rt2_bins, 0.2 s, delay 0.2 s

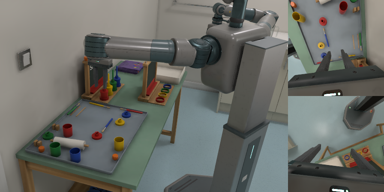R 423 -384 1110, 1 0 -100, 0 100 0, 128. L 568 420 983, 0 -1 -100, 88 48 -1, 43. Base. Camera -665 1206 1671, 66 -60 -46, -65 -76 6

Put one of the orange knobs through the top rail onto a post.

0 128 128 128 128 128 128 0 118 172 115 128 128 127 169 128 128 128
